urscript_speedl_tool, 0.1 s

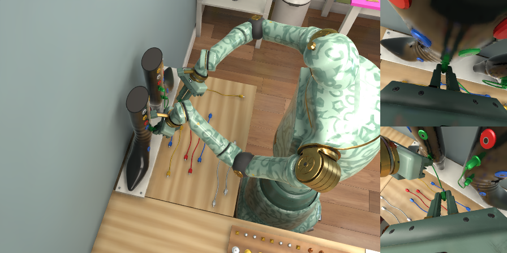R -15 1269 818, -48 82 -31, -53 0 85, 14. L -113 1324 710, -54 84 10, 18 0 98, 12. Base. Camera 1459, 1 88 48, 100 -2 0

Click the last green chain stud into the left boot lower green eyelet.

speedl(in_tool([0.000, 0.000, 0.000, 0.00, 0.00, 0.00]), a=5) # right
rq_move(255) # right
speedl(in_tool([-0.002, 0.000, -0.002, 0.00, -0.04, 0.01]), a=5) # left
rq_move(255) # left
set_base([0.000, 0.000, 0.00])
